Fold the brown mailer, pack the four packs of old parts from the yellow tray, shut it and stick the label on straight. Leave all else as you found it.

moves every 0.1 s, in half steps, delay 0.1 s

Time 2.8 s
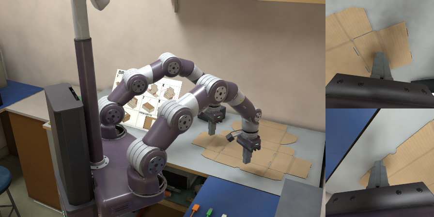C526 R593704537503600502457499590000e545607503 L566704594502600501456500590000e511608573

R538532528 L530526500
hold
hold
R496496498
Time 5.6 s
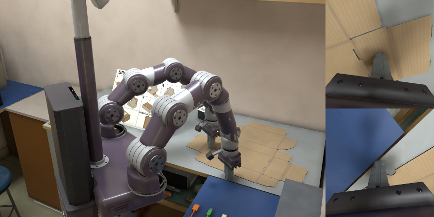C526 R569716525506600504457499590000e537599501 L561715583503600501457501590000e512609569

R437502479 L469508482
R437502483 L469506482
R437502485 L467508481
R436502487 L468506484
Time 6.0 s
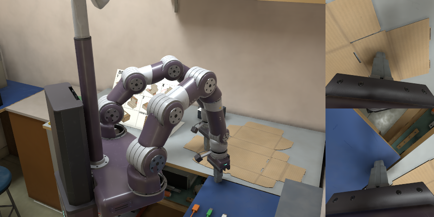C526 R555716520505600503457500590000e531595500 L556715579504600501457501590000e509605567

R441502489 L470506484
R463502495 L480506491
R498498499500500500510 L506498505500500500500
R498498499500500500505 L510498507
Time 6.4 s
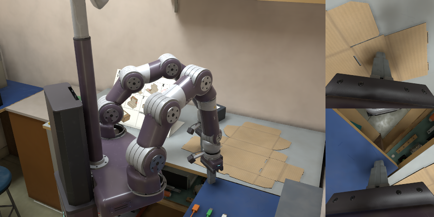C526 R551716519505600502456500590006e529594501 L553715578503600501457501590000e508604566

hold
hold
hold
R512476503
